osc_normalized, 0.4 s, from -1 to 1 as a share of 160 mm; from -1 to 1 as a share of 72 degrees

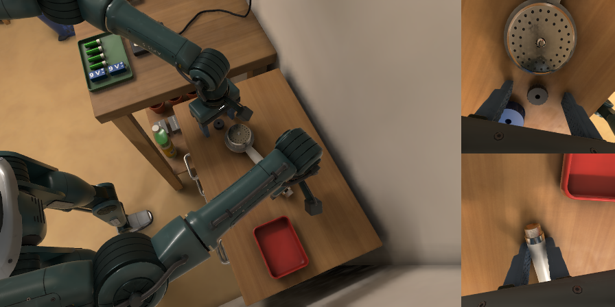R 621 -176 16, 0 2 -100, -96 -27 -1, 23. L 547 33 14, -1 0 -100, -96 -28 1, 71. Base. Camera 472 -304 636, 11 37 -92, 92 -38 -5

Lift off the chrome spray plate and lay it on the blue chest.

[0.000, 0.000, 0.000, 0.000, 0.000, 0.000, 0.98, 0.024, -0.048, 0.289, 0.000, 0.000, 0.000, -0.29, 0.000, 0.000, 0.000]
